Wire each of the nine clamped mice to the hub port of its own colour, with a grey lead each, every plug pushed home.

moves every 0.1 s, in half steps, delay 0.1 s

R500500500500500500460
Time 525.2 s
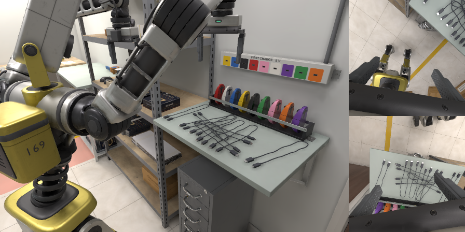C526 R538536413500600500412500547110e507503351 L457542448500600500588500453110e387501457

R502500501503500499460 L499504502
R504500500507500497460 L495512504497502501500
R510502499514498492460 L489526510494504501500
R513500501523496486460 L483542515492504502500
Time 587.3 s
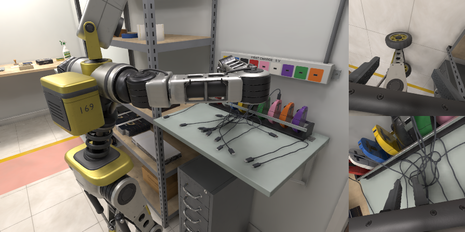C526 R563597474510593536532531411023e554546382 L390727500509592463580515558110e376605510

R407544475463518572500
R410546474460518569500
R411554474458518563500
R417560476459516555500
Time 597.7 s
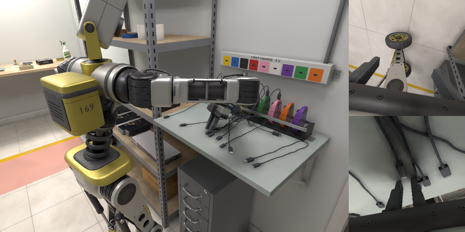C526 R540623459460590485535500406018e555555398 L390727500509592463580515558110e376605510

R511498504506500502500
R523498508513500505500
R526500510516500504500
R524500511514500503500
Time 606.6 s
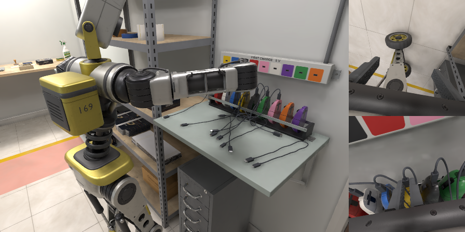C526 R594588502567553552561500421012e555546403 L390727500509592463580515558110e376605510

R500528500496500505500
R500518500
R500510500497500503500
R500502500500500500511
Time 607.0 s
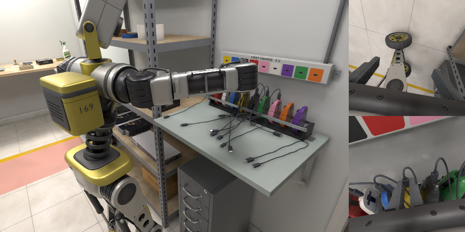C526 R594588502567553552561500421013e555546403 L390727500509592463580515558110e376605510

R500500500
hold
hold
hold
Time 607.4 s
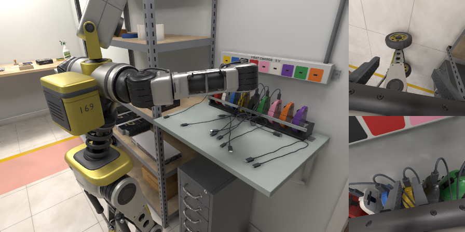C526 R594588502567553552561500421023e555546402 L390727500509592463580515558110e376605510

hold
R484488486
R465478468497500503500
R447484440488500515500
R436498417477500528500e498470440
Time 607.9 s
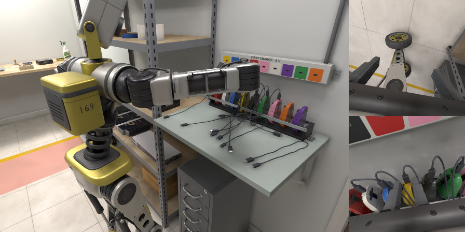C526 R587585495564558550561500421023e555543396 L390727500509592462580515558110e376605510

R436520400463500542500
R437538392454500556500
R437548392450498561500
R439548393450498561500
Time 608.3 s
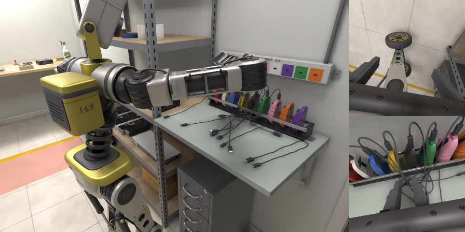C526 R574591472537589527562498422023e554540385 L390727500509592462580515558110e376605510

R440548391450498563500
R440548389451498563500
R442550390451498563500
R443552394452498561500e501514498
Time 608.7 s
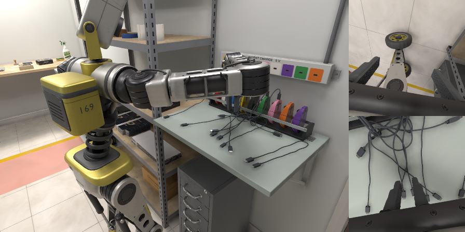C526 R563600451498600496564499423023e554543382 L390727500509592463580515558110e376605510

R446558402457500553500
R455560413468500542500
R466554435480500525500
R478540460492500510500
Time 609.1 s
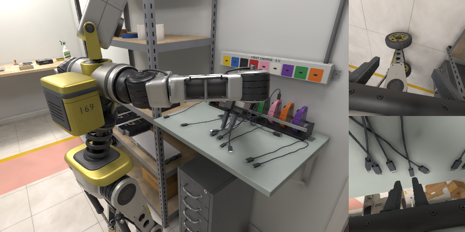C526 R551614430463587469565500424023e554548379 L390727500509592463580515558110e376605511

R489520483
R498506495
hold
hold
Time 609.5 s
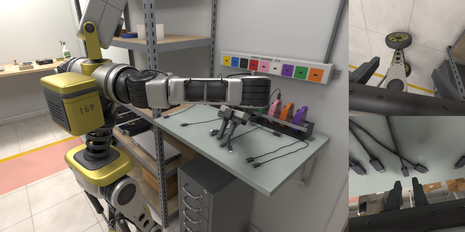C526 R550617427462587468565500424023e554549378 L390727500509592463580515558110e376605511

R501514503497500501496
R501526503497500503500
R501530503
R502526501
